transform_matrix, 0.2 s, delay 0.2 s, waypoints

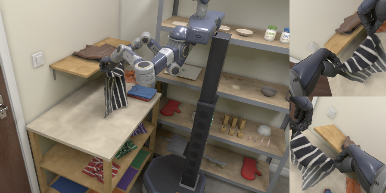R 511 49 1175, 20 5 -98, 95 22 21, 0, tips 14 41 124, 22 50 125, 6 44 123, -13 47 122, -27 49 109. L 509 237 1173, 19 -6 -98, -94 29 -20, 0, tips 15 -43 122, 21 -56 125, 5 -56 124, -12 -52 122, -28 -55 109. Base. Camera -242 1466 1837, 32 -80 -50, -91 -41 7
right matrix: -0.223 0.954 0.201 0.511 0.975 0.218 0.047 0.049 0.001 0.207 -0.978 1.175; gripper: 0.000; thumb: 0.014 0.041 0.124; index: 0.022 0.050 0.125; middle: 0.006 0.044 0.123; ring: -0.013 0.047 0.122; little: -0.027 0.049 0.109
left matrix: -0.297 -0.936 0.189 0.509 -0.955 0.291 -0.060 0.237 0.001 -0.199 -0.980 1.173; gripper: 0.000; thumb: 0.015 -0.043 0.122; index: 0.021 -0.056 0.125; middle: 0.005 -0.056 0.124; ring: -0.012 -0.052 0.122; little: -0.028 -0.055 0.109
base: 0.000 0.000 0.000

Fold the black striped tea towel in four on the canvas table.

right matrix: -0.223 0.954 0.202 0.511 0.975 0.218 0.047 0.048 0.001 0.207 -0.978 1.175; thumb: 0.020 0.077 0.104; index: 0.018 0.027 0.113; middle: 0.005 0.037 0.119; ring: -0.013 0.046 0.122
left matrix: -0.297 -0.936 0.190 0.509 -0.955 0.291 -0.060 0.237 0.001 -0.199 -0.980 1.173; thumb: 0.015 -0.046 0.121; index: 0.021 -0.053 0.123; middle: 0.004 -0.056 0.124; ring: -0.012 -0.054 0.122; little: -0.027 -0.056 0.109
